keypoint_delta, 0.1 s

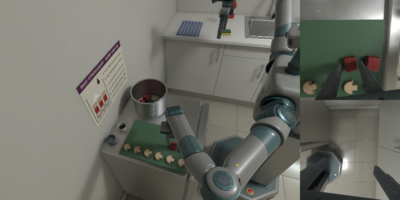R 436 595 1155, 0 100 0, 48 0 88, 128. L 55 883 493, 0 100 0, 98 0 -20, 45. Base. Camera 939, -6 73 68, 100 9 0

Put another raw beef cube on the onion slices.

R500500500 L501521499500500502500500500 B500500500
